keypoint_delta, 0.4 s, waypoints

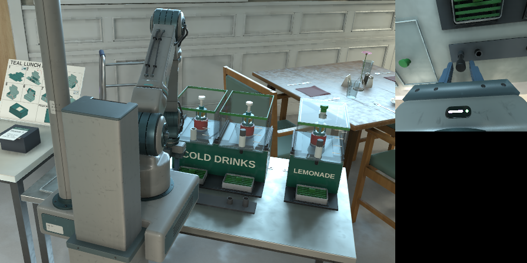R -81 812 1391, 0 100 0, 97 0 -26, 39. Base. Camera 1620, 1 42 91, 100 -3 0

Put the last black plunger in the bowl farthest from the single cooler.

R500500500537500489462500510 B500500500
